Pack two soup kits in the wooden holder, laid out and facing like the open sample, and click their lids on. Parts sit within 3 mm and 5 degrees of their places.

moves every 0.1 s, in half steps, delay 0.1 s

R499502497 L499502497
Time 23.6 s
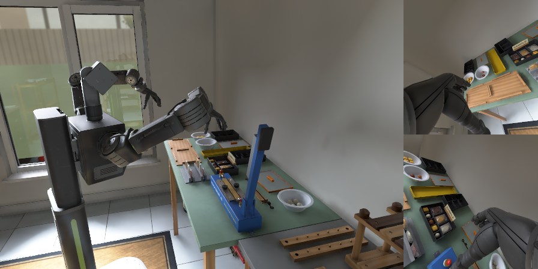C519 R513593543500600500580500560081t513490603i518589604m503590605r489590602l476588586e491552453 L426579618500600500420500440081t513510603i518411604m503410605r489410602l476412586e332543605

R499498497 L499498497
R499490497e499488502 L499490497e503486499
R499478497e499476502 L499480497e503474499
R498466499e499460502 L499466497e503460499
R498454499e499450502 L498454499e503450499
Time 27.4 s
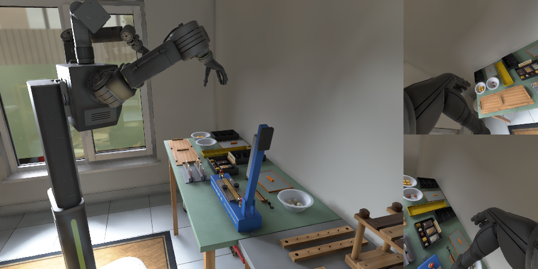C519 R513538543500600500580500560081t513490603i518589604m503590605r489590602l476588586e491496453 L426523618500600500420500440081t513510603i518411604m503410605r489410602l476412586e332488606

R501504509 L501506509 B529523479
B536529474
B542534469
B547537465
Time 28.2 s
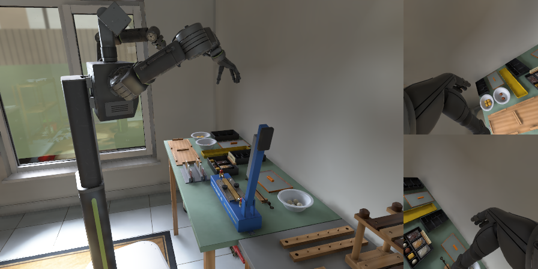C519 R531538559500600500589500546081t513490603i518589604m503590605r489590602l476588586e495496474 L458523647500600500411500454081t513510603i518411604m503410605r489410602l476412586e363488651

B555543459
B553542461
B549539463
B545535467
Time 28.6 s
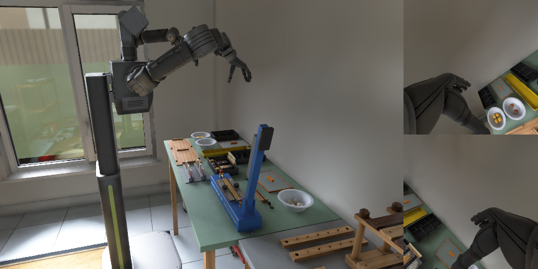C519 R546538570500600500594500535081t513490603i518589604m503590605r489590602l476588586e499496488 L483524665500600500406500465081t513510603i518411604m503410605r489410602l476412586e389488679

B539531471
B531526477
B523519482
B516512488
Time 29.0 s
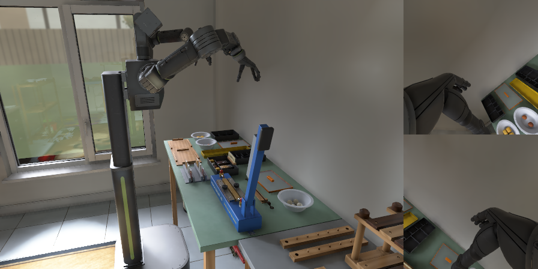C519 R557538575500600500596500527081t513490603i518589604m503590605r489590602l476588586e503496498 L503524676500600500404500473081t513510603i518411604m503410605r489410602l476412586e410488698

B508506494
hold
hold
hold
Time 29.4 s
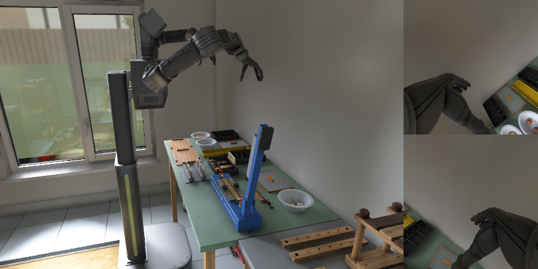C519 R560538576500600500597500525081t513490603i518589604m503590605r489590602l476588586e505496500 L508523678500600500403500475081t513510603i518411604m503410605r489410602l476412586e415488702

hold
hold
hold
hold
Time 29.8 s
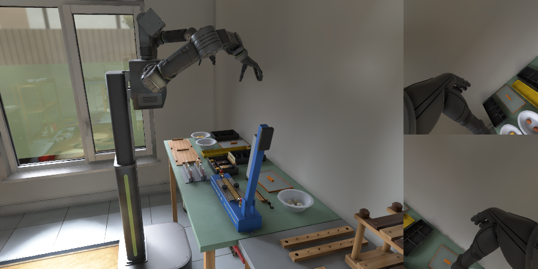C519 R560538576500600500597500525081t513490603i518589604m503590605r489590602l476588586e505496501 L508523678500600500403500475081t513510603i518411604m503410605r489410602l476412586e416488702

hold
hold
L495502503
L494508519
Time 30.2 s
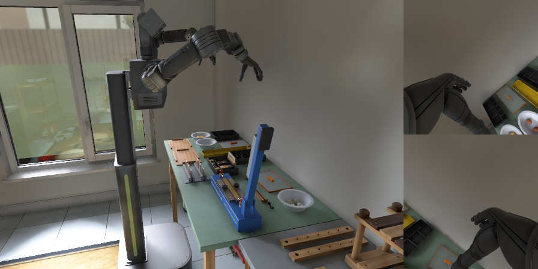C519 R560538576500600500597500525081t513490603i518589604m503590605r489590602l476588586e505496501 L508523678500600500403500475081t513510603i518411604m503410605r489410602l476412586e416488702

L485516544499498497500e479522512
L477530570499496497500e463540522
L467546588497496497500e453560528
L461570597494500498500e451584534
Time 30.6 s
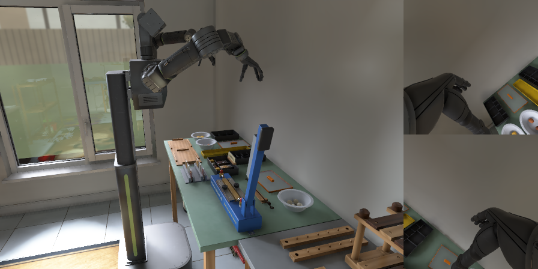C519 R560538576500600500597500525081t513490603i518589604m503590605r489590602l476588586e505496501 L507525683501600499403500474081t513510603i518411604m503410605r489410602l476412586e413492704

L463594591492506499500e456606538
R498502499 L474620571492514499500e470624539
L491638539491526501500e490634537
L511650499493538502500e512638534
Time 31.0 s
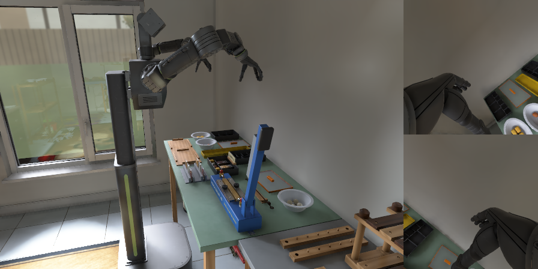C519 R560538576500600500597500525081t513490603i518589604m503590605r489590602l476588586e505496501 L501538698502600495403500476081t513510603i518411604m503410605r489410602l476412586e405508711

L528650461497548501500
Re499496502 L542640423502556501500e565630520
L549624396504562499500e580618514
L552600382508564496500e591596505
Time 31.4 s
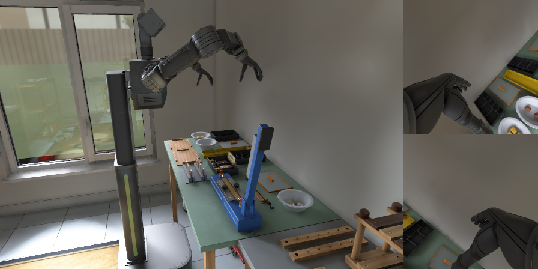C519 R560538576500600500597500525081t513490603i518589604m503590605r489590602l476588586e505496501 L504562696499600491400499499081t513510603i518411604m503410605r489410602l476412586e409529715

L550578382510560495500e596572498
L539558395512552496500e582550496
L528540417512540496500e570530494
L516524444508526496500
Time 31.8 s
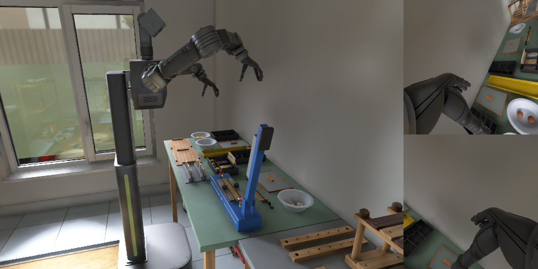C519 R560538576500600500597500525081t513490603i518589604m503590605r489590602l476588586e505496501 L513576678499600496405500532081t513510603i518411604m503410605r489410602l476412586e423543716

hold
L500506487500506500500
L497502495500502500500
L498502499
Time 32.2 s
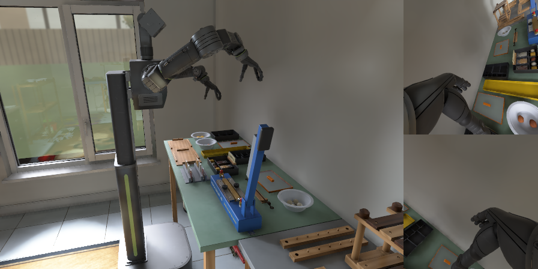C519 R560538576500600500597500525081t513490603i518589604m503590605r489590602l476588586e505496501 L515579671500600500410500543081t513510603i518411604m503410605r489410602l476412586e428545715

hold
hold
R496502501502500501500
R492510512510504508500
R482520534527510520500
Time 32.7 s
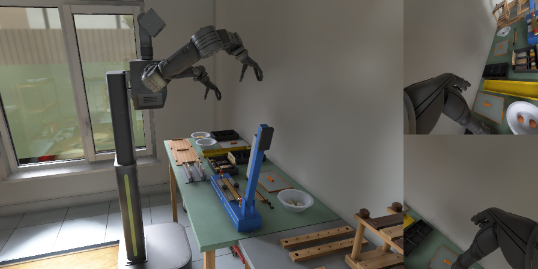C519 R560538576500600500597500525081t513490603i518589604m503590605r489590602l476588586e505496501 L515579671500600500410500543081t513510603i518411604m503410605r489410602l476412586e428545715

R470532564549518537500
R456536595573530560500e527534513
R446534619592544583500e533546515
R442518637609562610500e537558516
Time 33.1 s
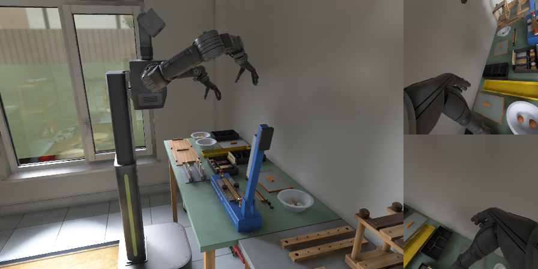C519 R554542588480594528597516517081t513490603i518589604m503590605r489590602l476588586e508499502 L515579671500600500410500543081t513510603i518411604m503410605r489410602l476412586e428545715

R452496644621580637500e540574518
R478472636624598666500
R521458614625612693500
R570462580621620719500
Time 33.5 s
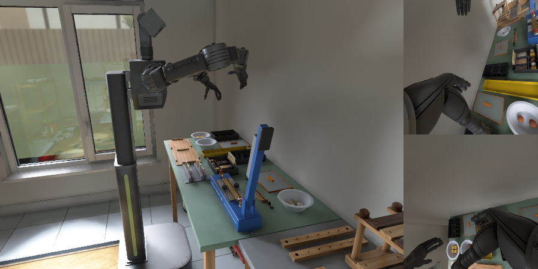C519 R547539613458527587566575508081t513490603i518589604m503590605r489590602l476588586e514510505 L515579672500600500410500543081t513510603i518411604m503410605r489410602l476412586e428545715

R620488538616624741500
R656538493613624757500
R669600455608620764500
R657664426606618763500
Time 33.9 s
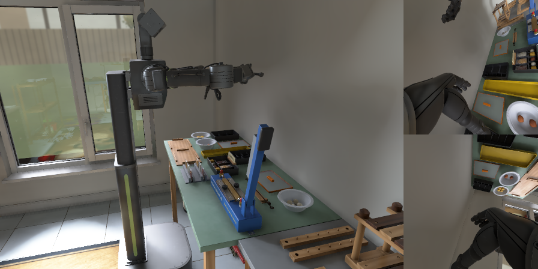C519 R568535620543461581467577555081t513490603i518589604m503590605r489590602l476588586e518528507 L515579672500600500410500543081t513510603i518411604m503410605r489410602l476412586e428545715

R623716408601614753500
R579746402594612736500
R532754405584606716500
R490738415572600688500e475584500
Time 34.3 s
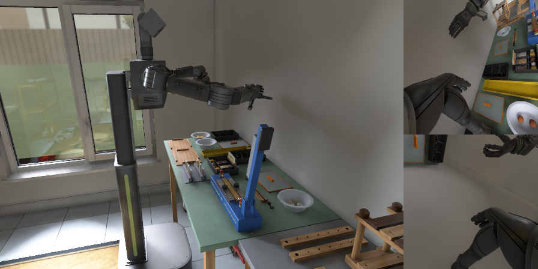C519 R590570605588538528480476595081t513490603i518589604m503590605r489590602l476588586e517547507 L515579671500600500410500543081t513510603i518411604m503410605r489410602l476412586e428545715

R463708429558590661500
R449668443546576629500
R450624460531558597500
R464580475519538563500
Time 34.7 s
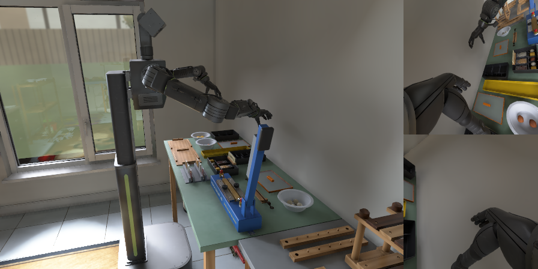C519 R583604593539590518555462575081t513490603i518589604m503590605r489590602l476588586e513560507 L515579671500600500410500543081t513510603i518411604m503410605r489410602l476412586e428545715

R479542487
hold
R494506498
hold
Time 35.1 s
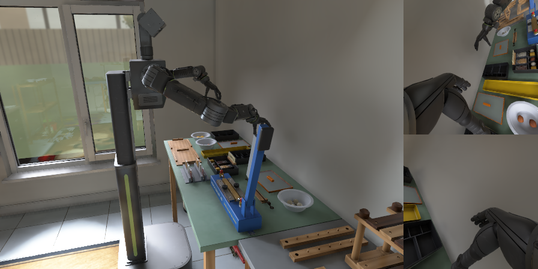C519 R580611591522596520570470565081t513490603i518589604m503590605r489590602l476588586e511564507 L515579671500600500410500543081t513510603i518411604m503410605r489410602l476412586e428545715

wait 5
R496502499
hold
hold
hold
hold
Rr500499500
Ri501500500m501500500r500483501l501493503
Ri502500500r501456489l503469505
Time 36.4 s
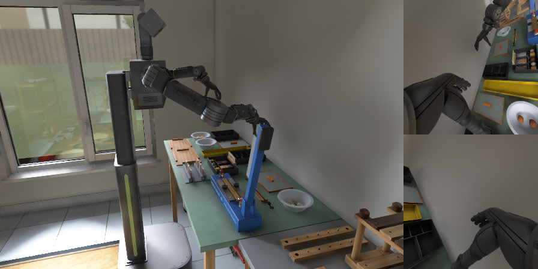C519 R579612591522596520570471565081t513490603i518589604m503590605r489590602l476588586e511564507 L515579671500600500410500543081t513510603i518411604m503410605r489410602l476412586e428545715

Rm502500500r502447464l506449489
Rr502463455l505454465
Rr501486465l504476460
Rl501496475
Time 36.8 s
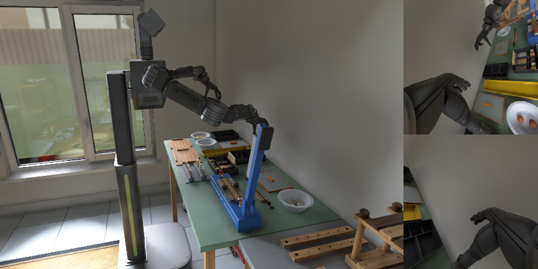C519 R579612591522596520570471565081t513490603i520589604m505590605r491535571l481537577e511564507 L515579671500600500410500543081t513510603i518411604m503410605r489410602l476412586e428545715

Rr500500496l500501491
Rt500502501i500496501m500497500r500500498
R494510504499504502500t500505502i500495502l500500498
R490524511498510506500t500522504i500487503m500489501r500500498l500500498
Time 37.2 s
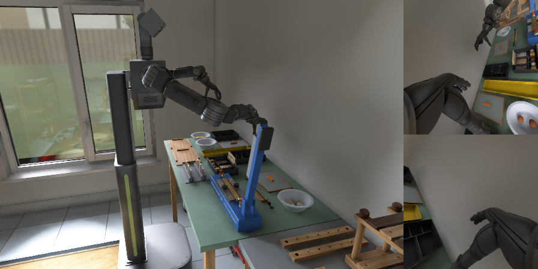C519 R579612591522596520570471565081t513490603i520588605m505589605r491533556l482533551e511564507 L515579671500600500410500543081t513510603i518411604m503410605r489410602l476412586e428545715

R482544522494520511500t500503501i500499500m500497500r500501500l500500499
R477560532493526515500t500514502i500493501m500492500r500501499
R472578541490534518500t500492498i500505498m500503499r500500501l500500501
R467586548489538520500
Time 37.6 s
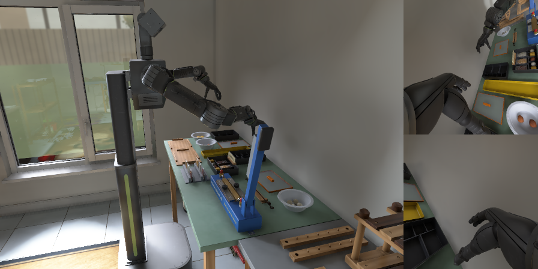C519 R577617594518597516577476559068t513501606i520581606m505582606r492534555l482533549e510568511 L515579671500600500410500543081t513510603i518411604m503410605r489410602l476412586e428545715

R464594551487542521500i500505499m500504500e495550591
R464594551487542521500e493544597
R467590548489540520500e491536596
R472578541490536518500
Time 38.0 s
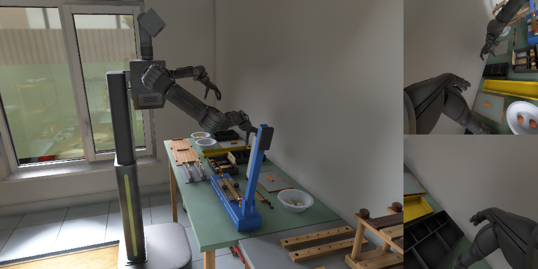C519 R572632601509599507590489542077t512495604i520585605m505585605r492533556l482533550e509577524 L515579672500600500410500543081t513510603i518411604m503410605r489410602l476412586e428545715

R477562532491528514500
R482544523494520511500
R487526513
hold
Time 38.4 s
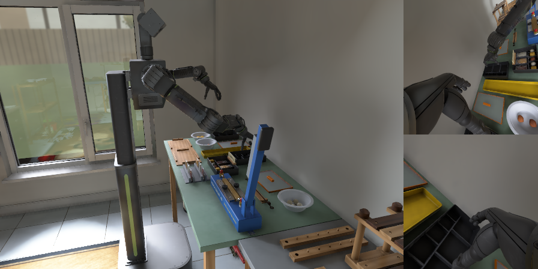C519 R568643608501600501596499526078t513494604i520585605m505585605r492533556l482533550e507581537 L515579672500600500410500543081t513510603i518411604m503410605r489410602l476412586e428545715

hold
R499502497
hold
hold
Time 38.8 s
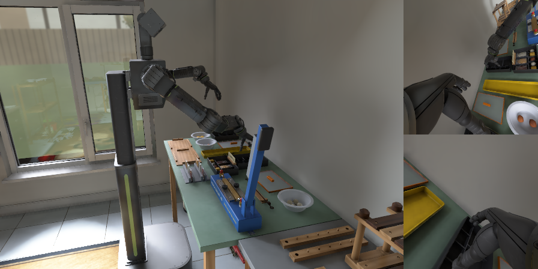C519 R567644608500600501597500524078t513494604i520585605m505585605r492533556l482533550e507582539 L515579672500600500410500543081t513510603i518411604m503410605r489410602l476412586e428545715

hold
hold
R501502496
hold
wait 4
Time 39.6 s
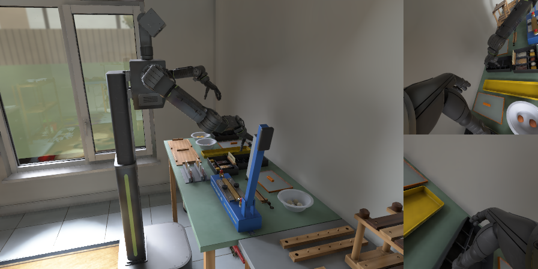C519 R567644608500600501597500524078t513494604i520584605m505585605r492533556l482533550e507582539 L515579672500600500410500543081t513510603i518411604m503410605r489410602l476412586e428545715

hold
R498500487
R497500472
R497502453498502499500
R496510437
R497530434
